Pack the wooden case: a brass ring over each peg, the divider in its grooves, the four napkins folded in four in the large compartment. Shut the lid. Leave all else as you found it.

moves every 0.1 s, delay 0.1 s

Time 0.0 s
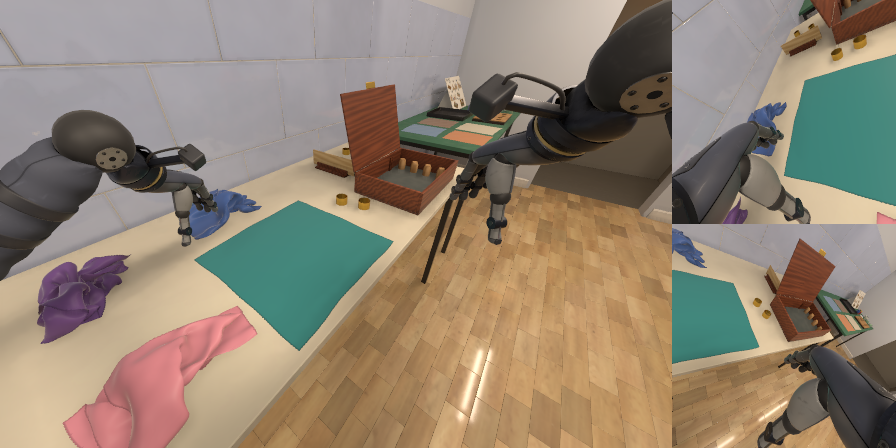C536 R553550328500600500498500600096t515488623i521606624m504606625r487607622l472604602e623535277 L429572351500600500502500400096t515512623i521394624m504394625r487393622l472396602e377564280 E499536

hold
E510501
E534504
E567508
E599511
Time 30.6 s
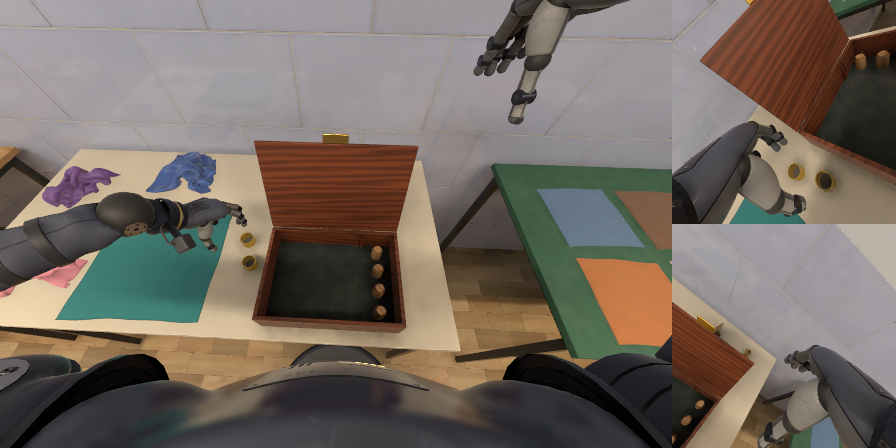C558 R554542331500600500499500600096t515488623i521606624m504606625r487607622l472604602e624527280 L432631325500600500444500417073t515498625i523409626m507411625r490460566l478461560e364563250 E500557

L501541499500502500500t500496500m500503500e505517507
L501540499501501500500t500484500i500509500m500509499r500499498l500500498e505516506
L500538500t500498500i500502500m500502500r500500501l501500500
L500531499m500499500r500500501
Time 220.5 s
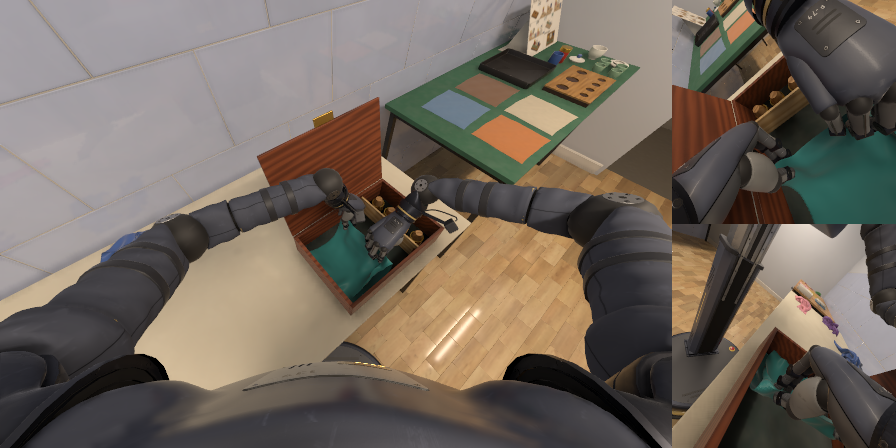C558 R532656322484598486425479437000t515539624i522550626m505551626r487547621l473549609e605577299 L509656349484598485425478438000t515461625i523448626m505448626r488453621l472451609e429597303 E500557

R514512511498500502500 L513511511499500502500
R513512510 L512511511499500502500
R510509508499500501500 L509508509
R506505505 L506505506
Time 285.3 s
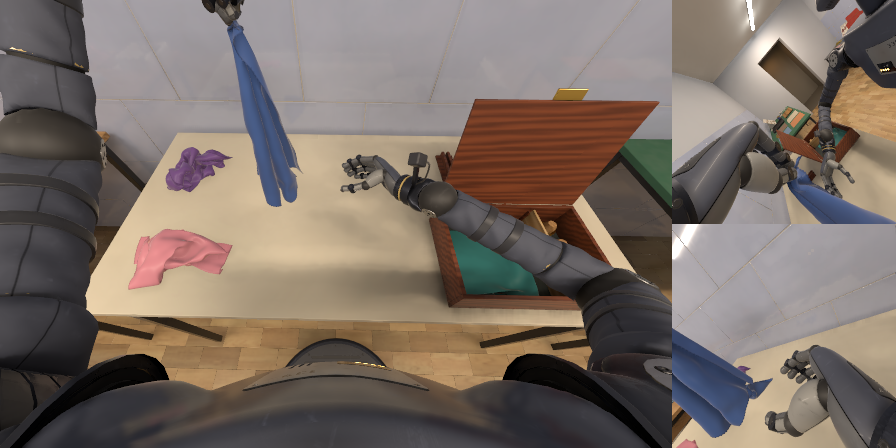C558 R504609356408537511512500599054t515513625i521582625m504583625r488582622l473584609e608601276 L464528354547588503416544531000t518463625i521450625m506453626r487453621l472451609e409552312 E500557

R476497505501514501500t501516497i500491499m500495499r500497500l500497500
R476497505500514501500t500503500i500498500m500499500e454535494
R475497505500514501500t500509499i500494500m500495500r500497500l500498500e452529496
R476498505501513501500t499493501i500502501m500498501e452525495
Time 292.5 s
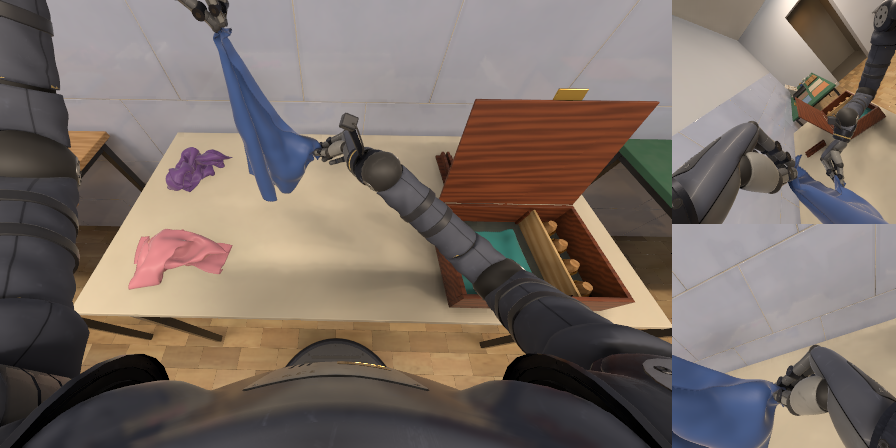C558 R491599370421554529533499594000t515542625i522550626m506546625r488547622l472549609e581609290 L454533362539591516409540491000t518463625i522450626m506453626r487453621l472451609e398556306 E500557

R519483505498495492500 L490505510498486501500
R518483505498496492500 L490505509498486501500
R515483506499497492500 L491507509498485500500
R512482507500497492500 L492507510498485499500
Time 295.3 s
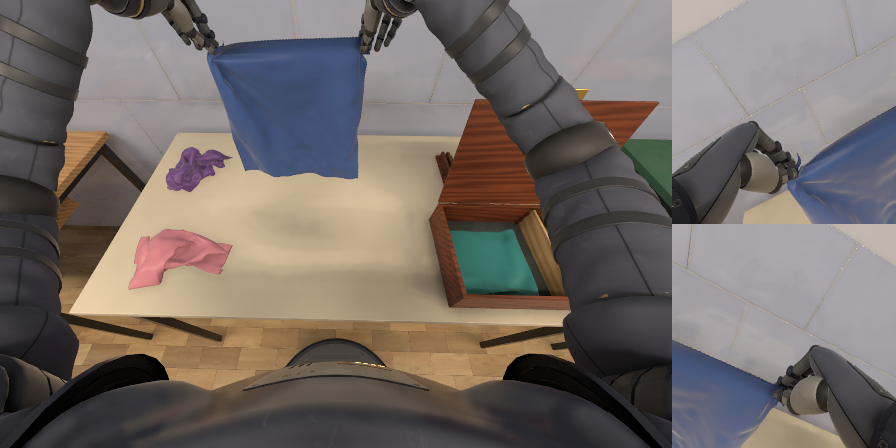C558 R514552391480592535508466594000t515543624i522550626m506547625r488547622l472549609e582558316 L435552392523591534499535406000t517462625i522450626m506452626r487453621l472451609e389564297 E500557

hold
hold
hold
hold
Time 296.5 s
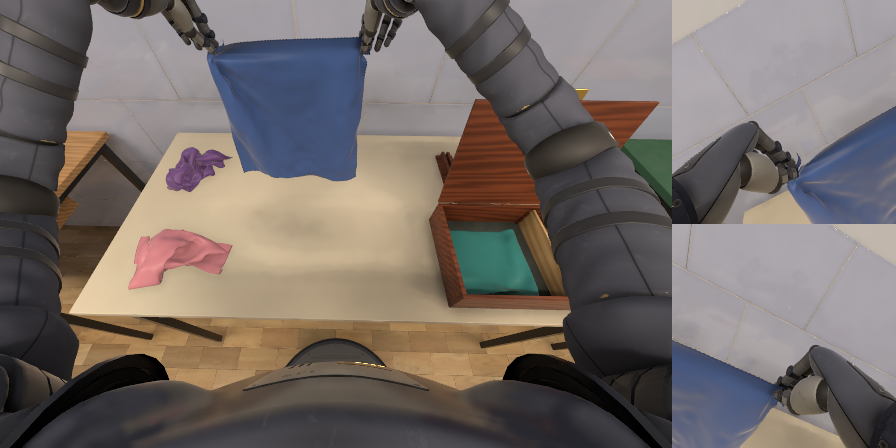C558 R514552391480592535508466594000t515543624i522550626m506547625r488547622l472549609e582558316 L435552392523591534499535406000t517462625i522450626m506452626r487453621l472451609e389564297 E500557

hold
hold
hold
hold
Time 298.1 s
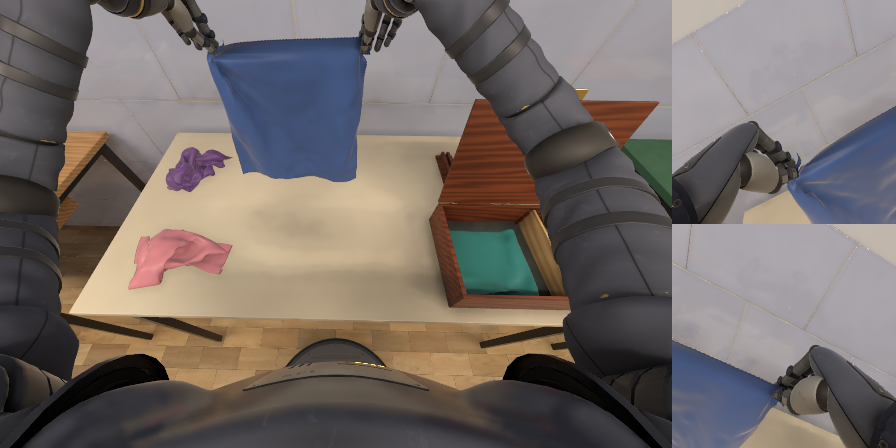C558 R514552391480592535508466594000t515543624i522550626m506547625r488547622l472549609e582558316 L435552392523591534499535406000t517462625i522450626m506452626r487453621l472451609e389564297 E500557

hold
R500501507501500500500 L500501506501499500500
R500503515503500500500 L500502515502498500500
R500505526505501500500 L501504526504496500500e510500508
R501507535507502500500 L501506535507495500500e514502511
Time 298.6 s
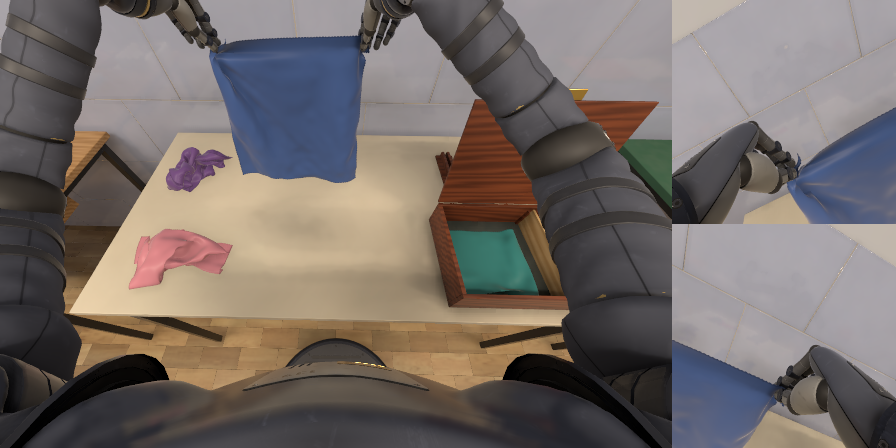C558 R514553398481590538508462592000t515543624i522550626m506547625r488547622l472549609e580559317 L435553398522590538502538408000t517462625i522450626m506452626r487453621l472451609e392564300 E500557

R501508537508502499500 L501508537507495500500e516502512
R500510534507501499500 L500510534507495500500
R500513522506501500500 L500513522505495500500
R500517509504501499500 L500518509503497501500
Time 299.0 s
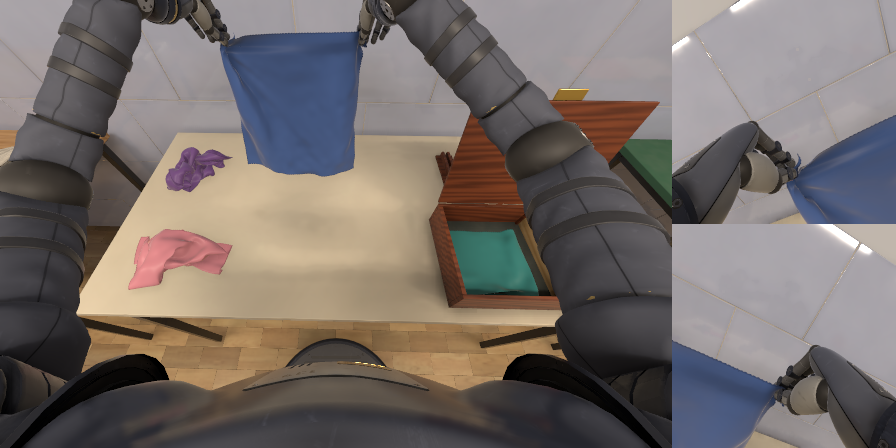C558 R514556411482587546510455589000t515543624i522550626m506547625r488547622l472549609e576559317 L435556412519587546508546411000t517462625i522450626m506452626r487453621l472451609e397565303 E500557

R500520496 L500520496
R500523487500500499500 L500523487500499501500
R500524483499500498500e512513494 L500524483499499502500
R500524481498499498500 L500524481498500502500
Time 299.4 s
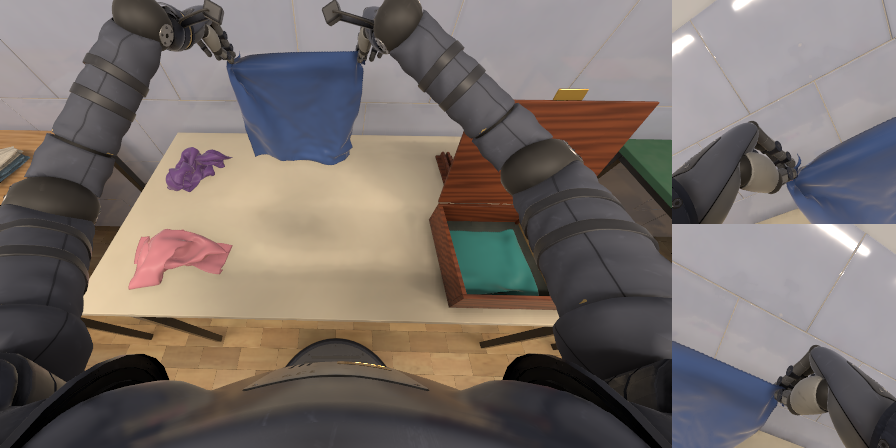C558 R514567408485586548509453588000t515543624i522550626m506547625r488547622l472549609e579567316 L435567409516586548509547412000t517462625i522450626m506452626r487453621l472451609e395572300 E500557

R500524479498499499500 L500524479498501501500
R500524477498500499500 L499524478498501501500
R499523476498500499500 L500523476498500501500
R499523476497499499500 L500522475497500501500
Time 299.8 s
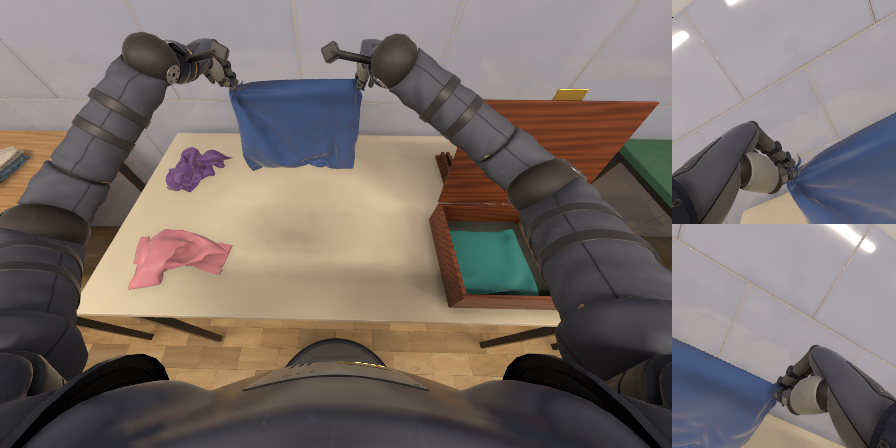C558 R514578398485588546508455589000t515543624i522550626m506547625r488547622l472549609e583574312 L435578399515588545507545411000t517462625i522450626m506452626r487453621l472451609e390578292 E500557

R500522476497499499500 L499522476
R500522476e510511492 L500522476498501500500
R500522476498500500500 L500523476497501500500
R500522476497500499500 L500523476497500501500e487503482
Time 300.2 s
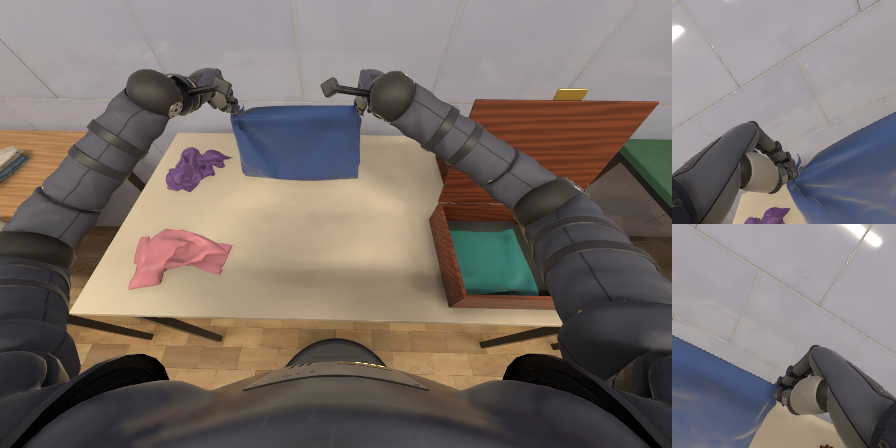C558 R514588388486589543507458590000t515543624i522550626m506547625r488547622l472549609e588579308 L435588388515589542506542409000t517462625i522450626m506452626r487453621l472451609e384582284 E500557

R500523476497499499500 L500523476498500501500
R500523476497499499500 L500522475498501501500
R500522475 L500522475497501501500
R500520477498500499500 L500521478
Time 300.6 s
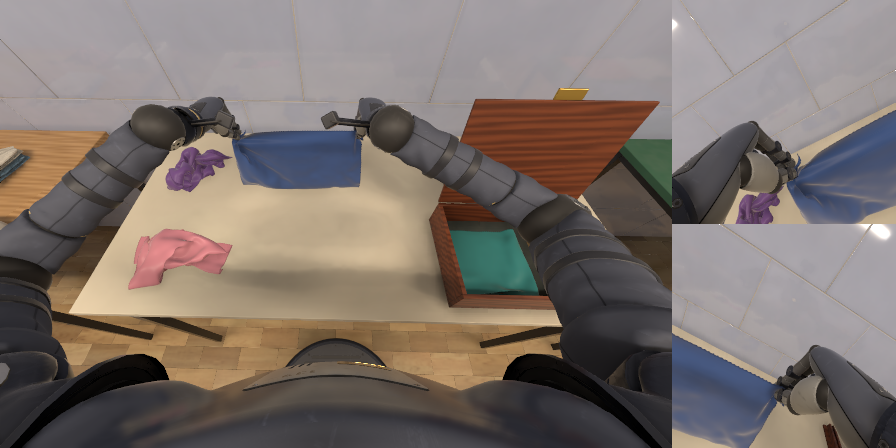C558 R514598377487591540506461592000t515543624i522550626m506547625r488547622l472549609e591585304 L435598377513591539505539408000t517462625i522450626m506452626r487453621l472451609e379583275 E500557

R500513486 L499513486
hold
hold
hold
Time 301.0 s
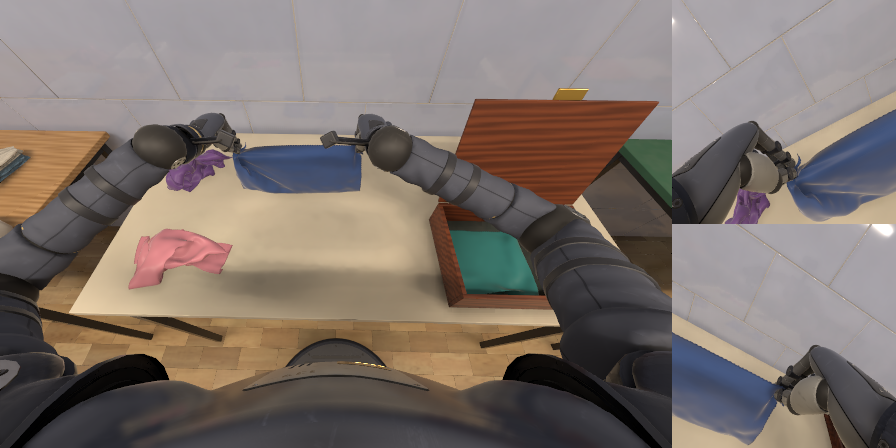C558 R514601373487591538506462592000t515543624i522550626m506547625r488547622l472549609e592587302 L435601374513591539505538408000t517462625i522450626m506452626r487453621l472451609e378584272 E500557

hold
hold
hold
R500509489e504502496 L500510489499500501500
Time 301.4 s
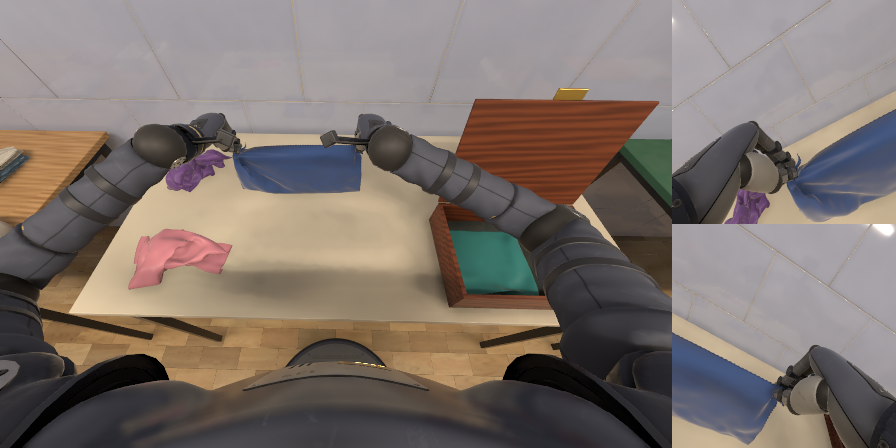C558 R514601373487591538506462592000t515543624i522550626m506547625r488547622l472549609e592587303 L435601374514591538505538408000t517462625i522450626m506452626r487453621l472451609e378584272 E500557

R500519478499500499500 L500519479
R500523474 L500521474
R500521474 L500521473500500501500
R500521474500499499500 L500522474
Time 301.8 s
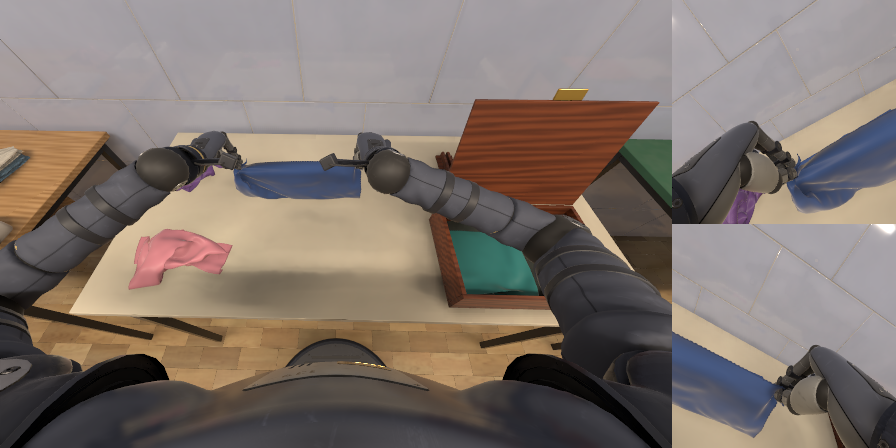C558 R514610363488592538505463593000t515543624i522550626m506547625r488547622l472549609e594592298 L435610363512592538505537407000t517462625i522450626m506452626r487453621l472451609e374585264 E500557

R500522475 L500522475499500501500
R500522475499500499500e504510489 L500521475
R500522474e503510489 L500521474500500501500
R499522474500500498500e502511489 L499521474
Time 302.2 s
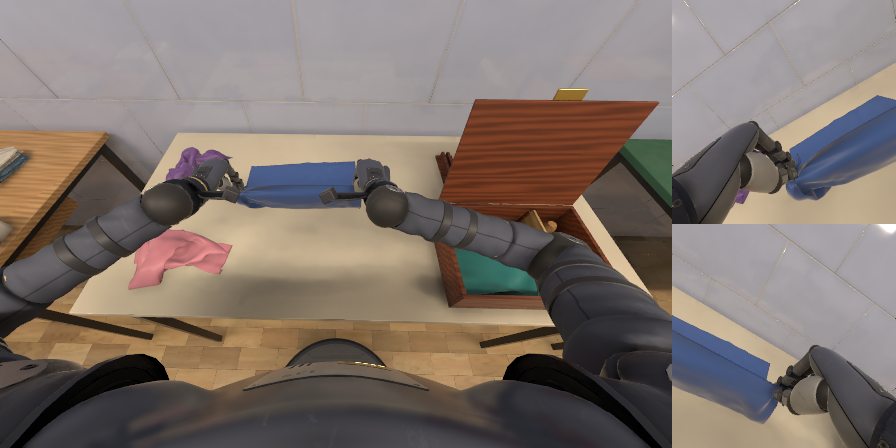C558 R514620352489592537505463593000t515543624i522550626m506547625r488547622l472549609e597597292 L435620352511592537504537407000t517462625i522450626m506452626r487453621l472451609e372585255 E500557

R499521474 L500522474500500501500
R500521474 L500522475500500502500
R500522474499500499500 L500521475
R500522474 L500521474
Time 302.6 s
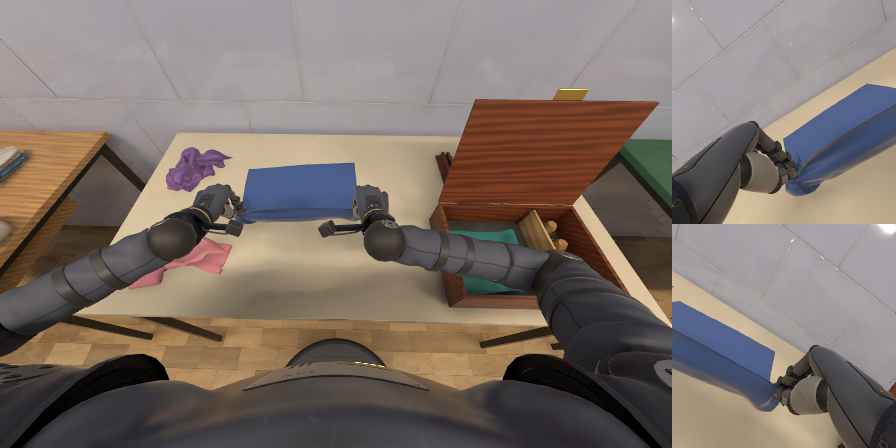C558 R514629340491592537504463593000t515543624i522550626m506547625r488547622l472549609e597603286 L435629341509592538503538407000t517462625i522450626m506452626r487453621l472451609e370585247 E500557

R500521474500500499500e501510487 L500521474500500501500e497496485
R500520473502500499500e501510487 L500520473501500501500
R500519473503500499500e500511485 L499520472502500501500
R500518472503500499500e500512483 L500519471503500500500
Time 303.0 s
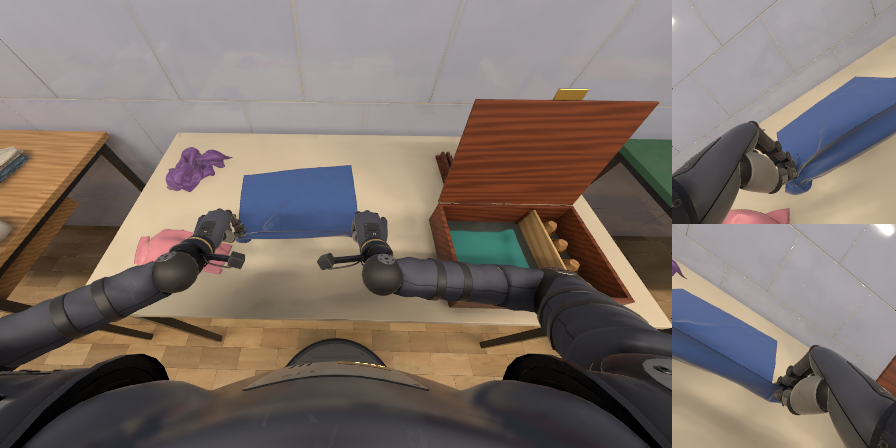C558 R514637330492592539504461592000t515543624i522550626m506547625r488547622l472549609e598606282 L435637330508592539503539408000t517462625i522450626m506452626r487453621l472451609e369584242 E500557

R499517470504500500500e499511482 L500517471504500500500
R499516470504501500500e499512482 L500516470504499500500
R500515470504501500500e498511483 L500515470504499500500
R500512470504500500500e499510484 L500512470504500500500
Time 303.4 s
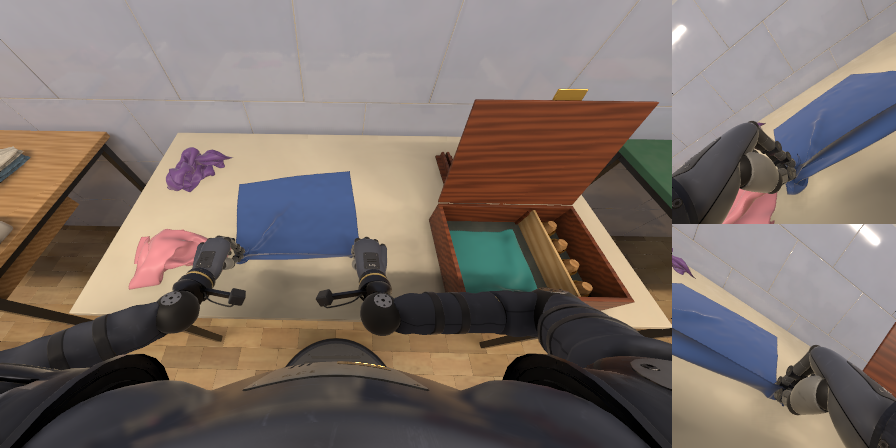C558 R514644317492589545504456590000t515543624i522550626m506547625r488547622l472549609e598612274 L435644317508589544504544410000t517462625i522450626m506452626r487453621l472451609e369583233 E500557

R500509470503500500500e499509484 L499509470503500500500
R500507470502500500500e498508484 L499506470503500500500
R500505471502500499500e497507485 L499505472
R500503478e497506489 L500503478501500500500
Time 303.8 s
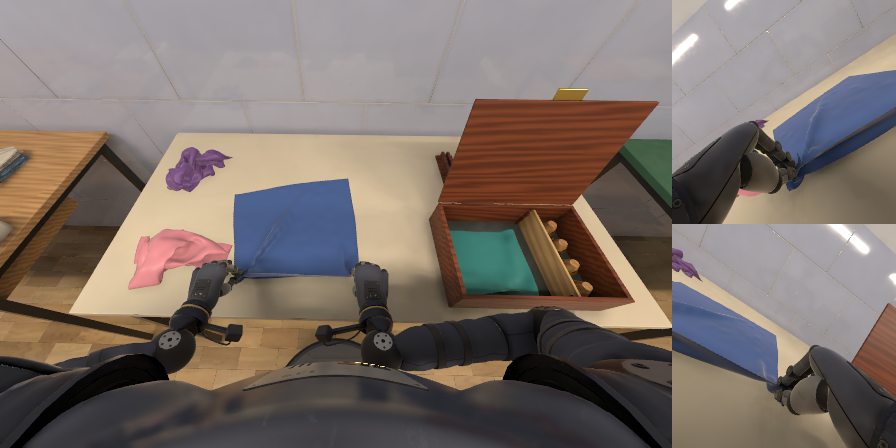C558 R514648304492587549504451587000t515543624i522550626m506547625r488547622l472549609e597616267 L435648304508587549504549413000t517462625i522450626m506452626r487453621l472451609e368581227 E500557

R499502486501500500500e498504493 L500502486
R500501494 L500502494
hold
R500500500 L500500500
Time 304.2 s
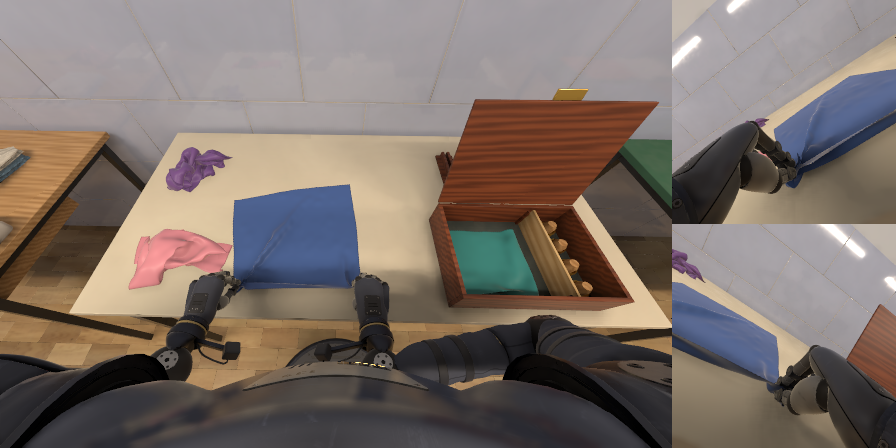C558 R514649299493586550504450587000t515543624i522550626m506547625r488547622l472549609e597617263 L435648299508586550504549413000t517462625i522450626m506452626r487453621l472451609e368579224 E500557

hold
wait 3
Lt502469486i497517493m498509495r500499501l500499500
Lt500482493i498507496m498502497r500496501l500496500
Lt499496498i499495500m499494499r500493500l500492500
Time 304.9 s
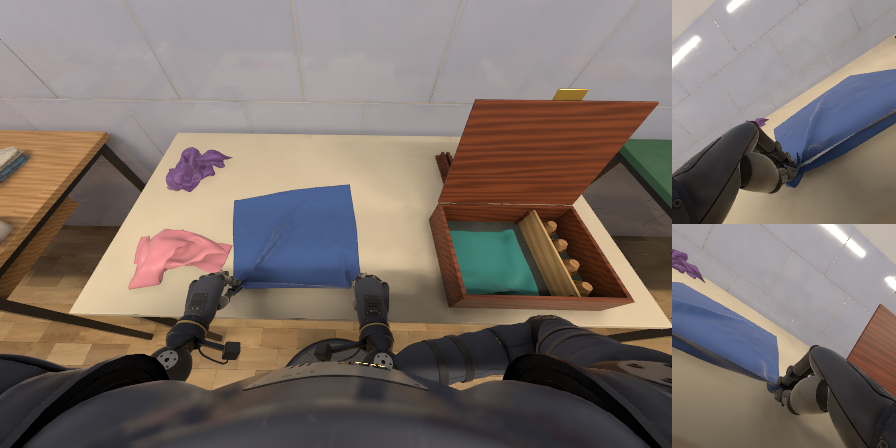C558 R514648299493586550504450587000t515543624i522550626m506547625r488547622l472549609e597617263 L435648299508587549504549413000t516461625i521449626m503453625r487451622l472450609e368579224 E500557

Lt499501500i500495500m500491501r500493500
L500500500t499502500i500497499m500492501l500495500
Lt499502500i500499499m500497500l500499500
Rt503524488i497485493m499494496r500501500l500501500 Lt499504500i500497500m500497500r500497500l500497500
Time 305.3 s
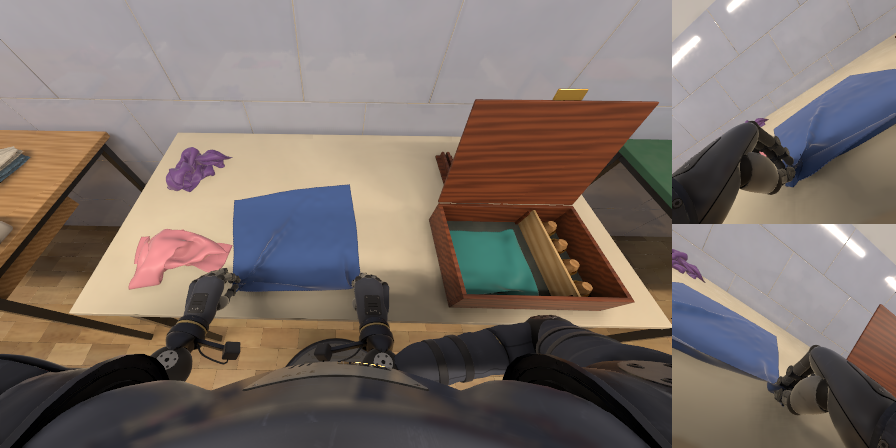C558 R514648299493586550504450587000t515543624i522550626m506547625r488547622l472549609e597617263 L435648299508587549504549413002t515461624i521444625m504444625r487445622l472443609e368579224 E500557

R500499499t502511495i499497498m499501498r500505500l499505500 Li500498500
Rt500497499i498505500m499509500r500508500l500508500 L500499499
Rt500492501i497507500m500510501r500508500l500510500 Lt500501500
Rt500490502i498505499m500509501r500507500l500506500 L500500500
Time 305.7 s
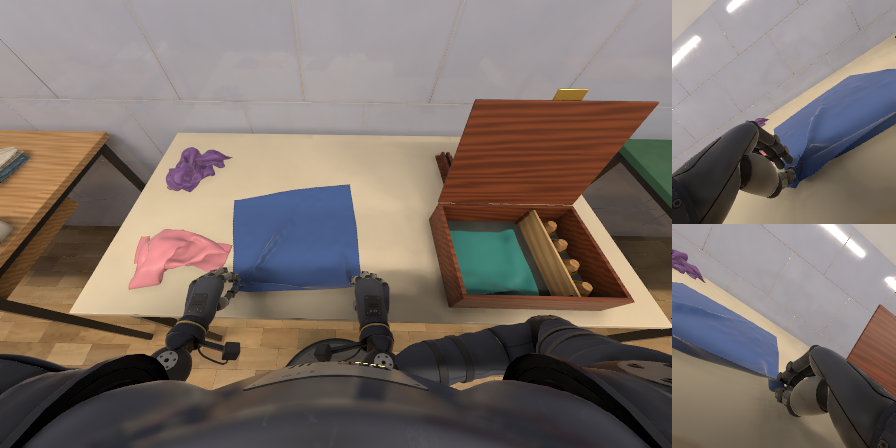C558 R514648298493586550504450587000t515541623i522555626m504554625r488554621l472557609e597617263 L435648299508587549504549413007t515464624i521442625m504442625r487442622l472440609e368579224 E500557

Ri498503499r500504500l500503500
Rt500498500i499501500m500501500
Rr500501500l501501500 Lt500501500i500499500m500499500r500499500l500499500
Rt500498500i500502500m500502500r500503500l500503500 Lt500503500i500497500m500497500r500497500l500497500
Ri500502500l500503500 L500499499
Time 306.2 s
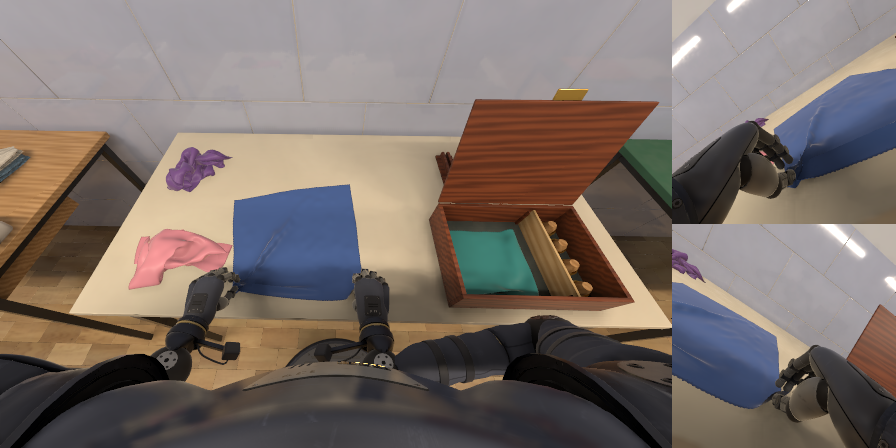C558 R514648298493586550504450587008t515535624i521558625m504558625r488559621l472560609e597617263 L435648299508587549504549413008t515465624i521442625m504442625r487441622l472440609e368579224 E500557

hold
Lr500499500l501499500
Rt500497500i500503500m500503500r500502500l500503500 Lt500503500i500497500m500497500r500497500l501497500
R500499499 Ll500497500
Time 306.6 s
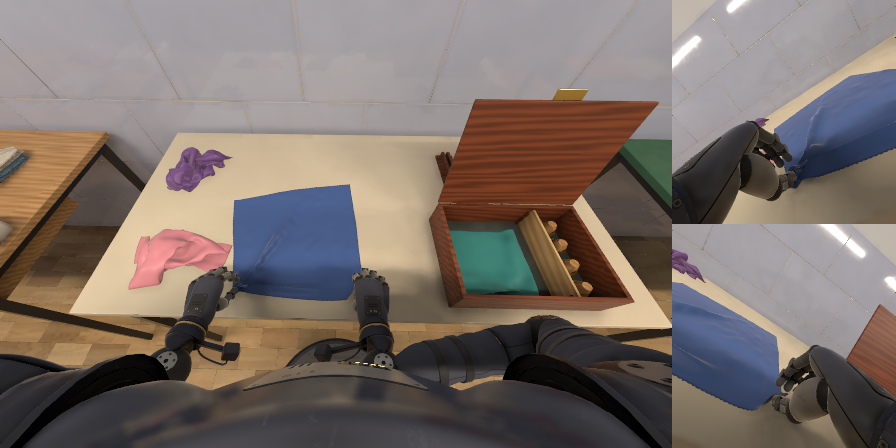C558 R514648298493586550504450587013t515533625i521561625m504561625r488562621l472564609e597618263 L435648299508587549504549413014t515468624i521439625m504439625r487438622l473436609e368579224 E500557

Rm500502500r500502500
hold
Rt500497500i500503500m500503500r500503500l500503500 Lt500503500i500497500m500497500r500497500l500497500
L500499499
Rm500502500
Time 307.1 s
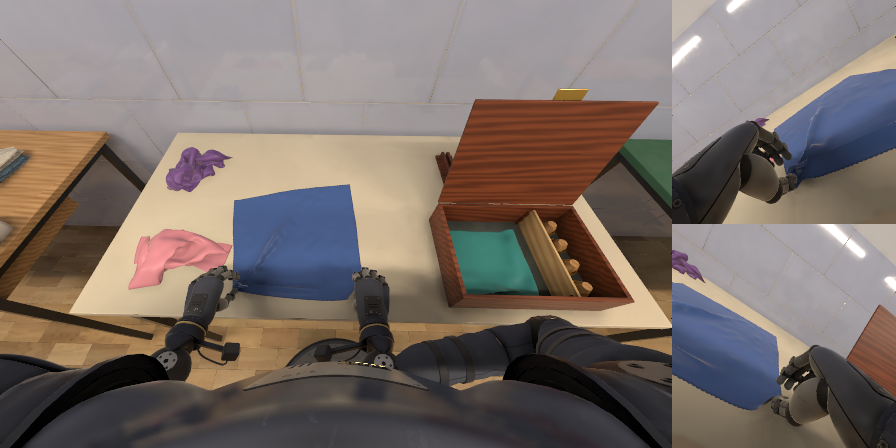C558 R514648298493586550504450587021t515529625i521565625m504565625r488565621l472568609e597618263 L435648298508587549504549413022t515472624i521435625m504434626r487434622l472432609e368578224 E500557

R500499499l501500500
Rt500497500i500503500m500502500r500503500l500503500 Lt501503500i500497500m500498500r500497500l500497500
hold
Rm500502500l500502500 L500499499
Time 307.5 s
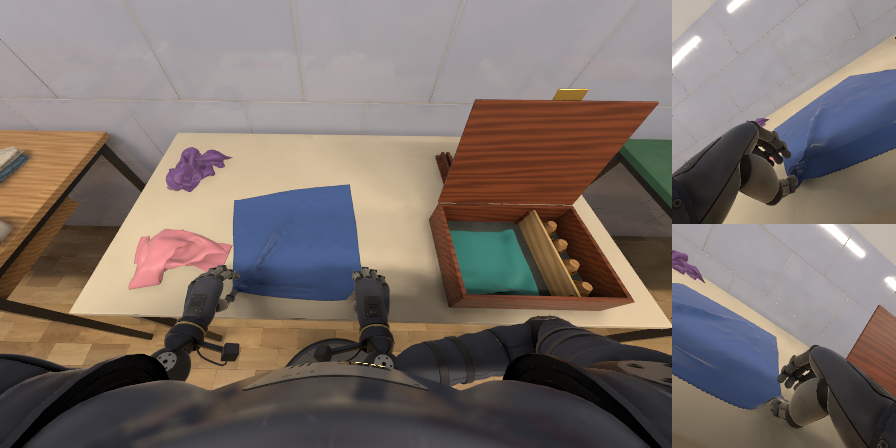C558 R514648298493586550504450587025t514527625i521567625m504567625r488567621l472570609e597618263 L435648298508587549504549413026t515474624i521433625m504433626r487432622l472430609e368578224 E500557

Rt501500500i500499500 Lt500501500
Rt501497500i500503500m500503500r500503500l500503500 Lt500503500i500497500m500497500r500497500l500497500
R501499499t501500500i501500500m500501500r500500501l500500499 L500500498t500501500i500499500m500499500r500499500l500499500
R502499496t500496500i500505500m500504500r500504500l500504500 L499499495t500504500i500496500m500496500r500496500l500496500
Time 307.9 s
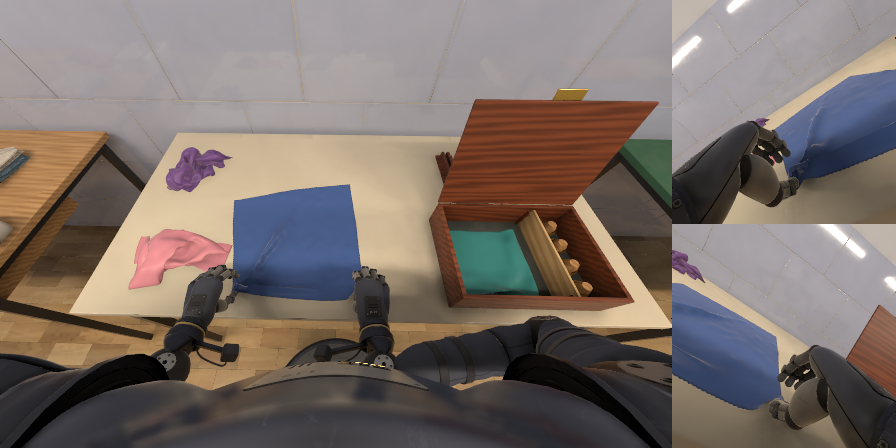C558 R514648298493586550504450587030t515524625i521569625m504570625r487570622l472572609e597618263 L435648298508586550504549413032t515477624i521430625m504430626r487429622l472427609e367578224 E500557

R503499493t500499500i500501500m500500499r500500499l501500500 L497499492t500501500i500499500m500499500r500499500l500499500
R504499490t500496500i500504500m500504500r500504500l500504500 L496499489t500503500i500497500m500496500r500497500l500497500
R505499488t500499500i500499500m500501500r500501500l500501500 L494499486t500501500i500500501m500499500r500499500l500499500
R506499488t500497500i500503500m500503500r500503500l500503500 L495499486t500503500i500498500m501497500r500498500l500498500
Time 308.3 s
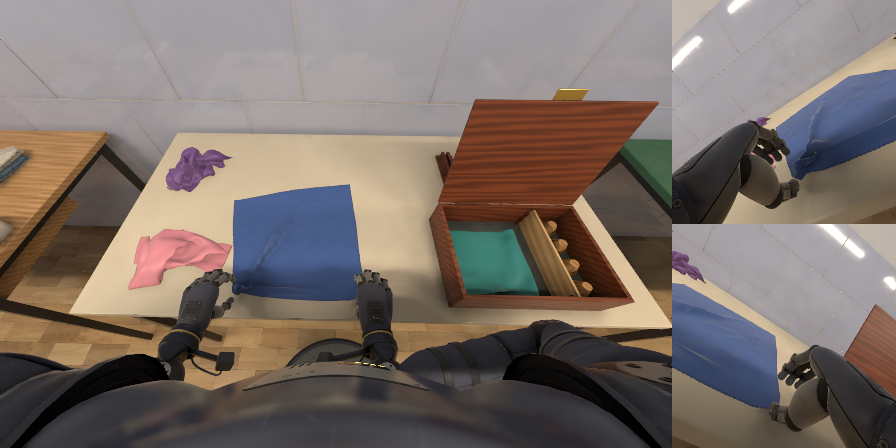C558 R515647294493586550504450587036t515522625i521572625m504573625r487573622l472575609e598618260 L433647293508586549504549413037t515479624i521427625m503427626r487426622l472425609e366574225 E500557

R504499491m500502500 L496499490t500502500
R502500495e502501492 L498500495m500499500
hold
hold
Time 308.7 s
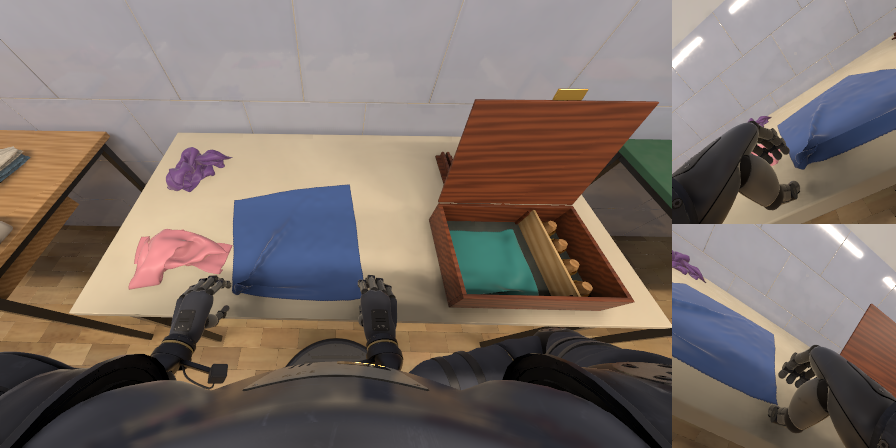C558 R517647291493586550504450587039t515520625i521575625m504574625r487575621l473576609e599618257 L432647290508587549504549413040t515481624i521426625m504426626r487425622l472424609e365572225 E500557

hold
R500497500 L500497500
R500491500e500491500 L500491500e500492500
R500483500e500482500 L500483500e501485499
R500478500e500478500 L500477500e500479500
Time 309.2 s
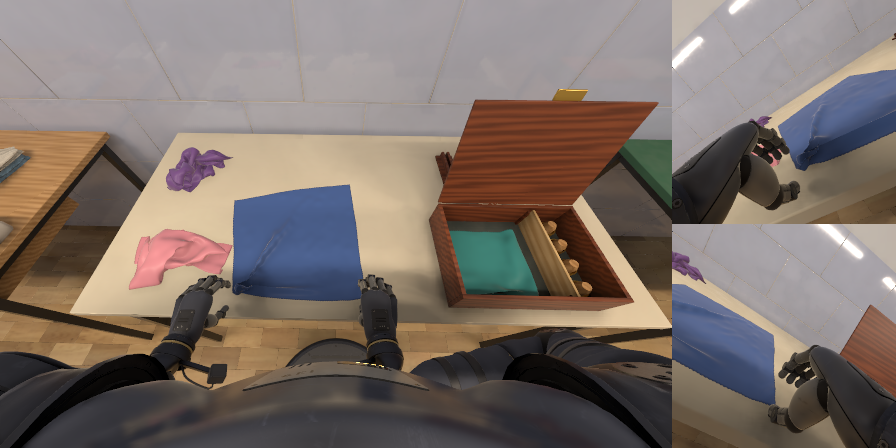C558 R517646291493586550504450587039t515520625i521575625m504574625r487575621l473576609e599616257 L432646290508587549504549413040t515481624i521426625m504426626r487425622l472424609e365570225 E500557

R500475499e500479500 L500475500e499477502
R500477500e500480500 L500476500e499478502
R500480500e500480500 L500479500e500481500
R500480500e500480500 L500481500e500482500
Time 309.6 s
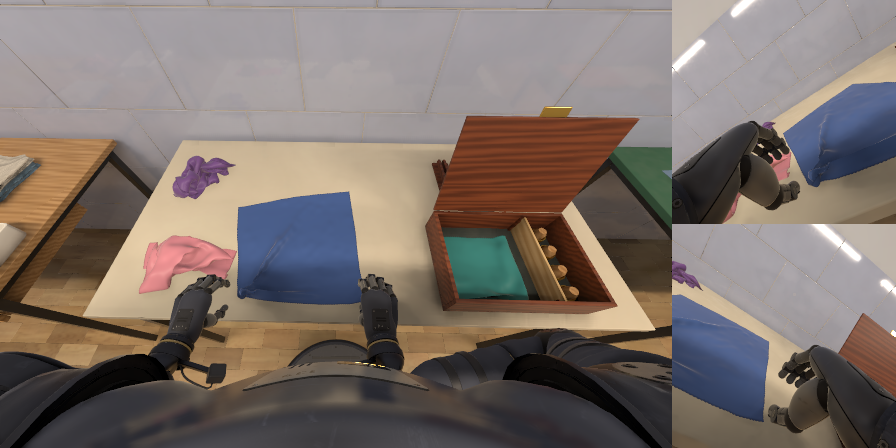C558 R516645291493586550504450587039t515520625i521575625m504574625r487575621l473576609e599617258 L432645290508586550504549413040t515481624i521426625m504426626r487425622l472424609e365569225 E500557

R500480500e500480500 L500481500e500482500
R500484500e500480500 L500483500e501484499
R500491500e500484500 L500490500e502490497
Le502497498
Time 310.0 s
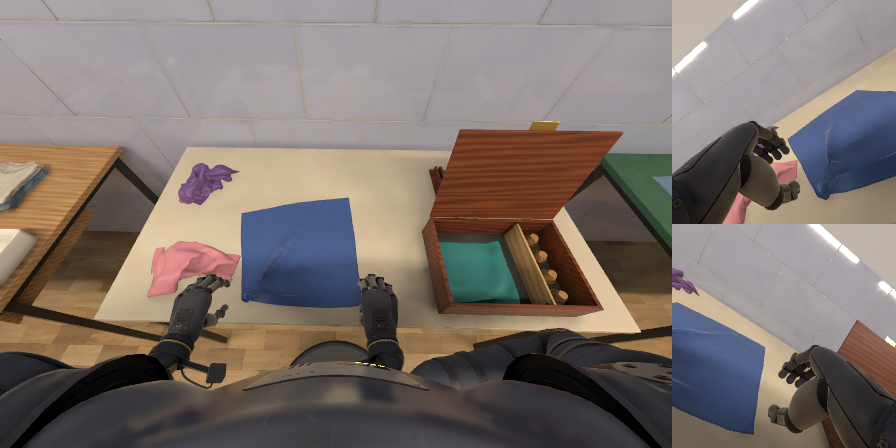C558 R517646291493586550504450587039t515520625i521575625m504574625r487575621l473576609e599618258 L432646290508587549504549413040t515481624i521426625m504426626r487425622l472424609e365571225 E500557

L500500500
hold
hold
R500499501 L500500501t500501500i500499500m500499499r500499500l500499500
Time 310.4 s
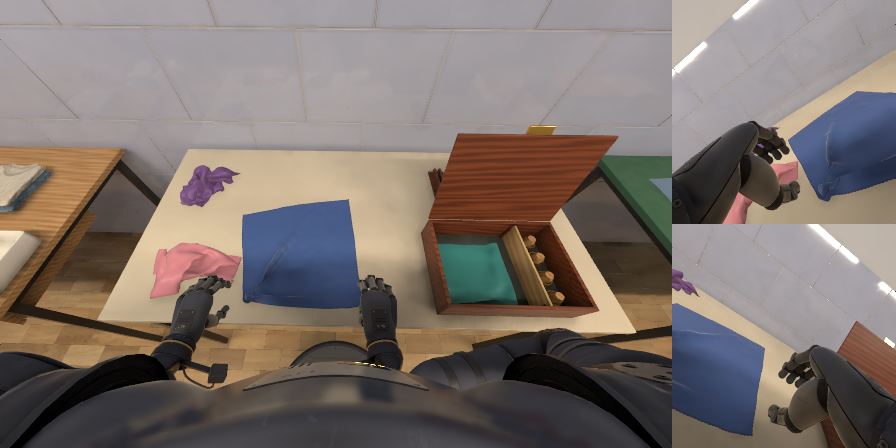C558 R516647291493586550504450587039t515520625i521575625m504574625r487575621l473576609e599618257 L432647290508587549504549413040t515481624i521426625m504426626r487425622l472424609e366572225 E500557

R499501507498500500500t500499500m500501500r500501500l500501500 L500501505498499501500
R497503516495499499500t500497500i500502500m500503500r500503500l500503500 L501503511495498501500t500503500i500497500m500497500r500497500l500497500
R495505528491498498500 L502505520491496501500
R493506538488497497500t500496500i500503500m500503500r500503500l500503500e498491526 L503507527488495501500t500504500i500496500m500496500r500496500l500496500
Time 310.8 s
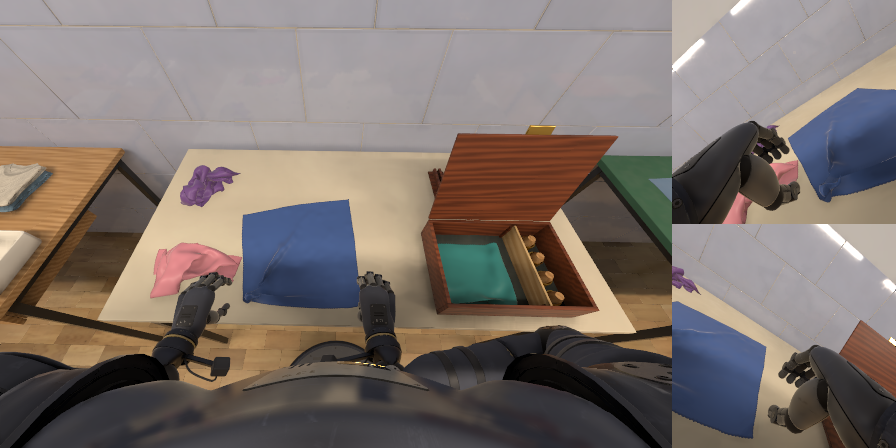C558 R516648296493589545503455589043t515518625i521576625m504576625r487576621l473578609e599617262 L432648294506589545505545411044t515482624i521424625m504424625r487423622l472422609e366575225 E500557

R493507543486496497500t500497500i500503500m500503500r500503500l500503500e497488531 L504507530486495501500
R492508544485496497500t500497500i500503500m500503500r500503500l500503500e495488531 L504508531486495501500t500504500i500497500m500497500r500496500l501496500
R492508544486496497500t500497500i500504500m500503500r500503500l500503500e493489530 L504508531486495501500i500498500m500498500
R492508543486496497500t500497500m500503500r500503500l500503500e491489530 L503508531485495501500t500504500i500497500m500497500r500497500l500497500
